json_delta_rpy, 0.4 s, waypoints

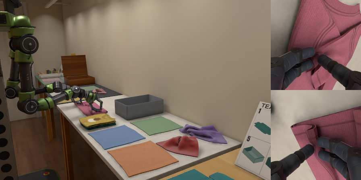R 554 -150 32, 52 -1 -86, -82 27 -50, 4, tips 0 -11 145, 12 10 146, -12 10 146. L 488 144 38, 52 -1 -85, 84 16 51, 5, tips 0 11 145, 12 -10 146, -12 -12 146. Base. Camera -57 -1751 538, 50 84 -21, 86 -51 -3

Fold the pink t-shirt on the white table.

{"right": {"position": {"x": -3.1, "y": 0.2, "z": 0.1}, "rotation": {"roll": 0.0, "pitch": 10.0, "yaw": 0.0}, "grip": 0.16, "thumb": {"thumb_x": 0.0, "thumb_y": -8.5, "thumb_z": 0.8}, "index": {"index_x": 0.0, "index_y": 8.2, "index_z": 0.4}, "middle": {"middle_x": 0.0, "middle_y": 8.3, "middle_z": 1.0}}, "left": {"position": {"x": -3.2, "y": -0.3, "z": 0.4}, "rotation": {"roll": 0.0, "pitch": 4.9, "yaw": 0.0}, "grip": 0.16, "thumb": {"thumb_x": 0.0, "thumb_y": 7.4, "thumb_z": 0.6}, "index": {"index_x": 0.0, "index_y": -8.4, "index_z": 0.6}, "middle": {"middle_x": 0.0, "middle_y": -7.1, "middle_z": 0.2}}, "base": {"forward": 0.0, "left": 0.1, "turn_left": 0.0}}
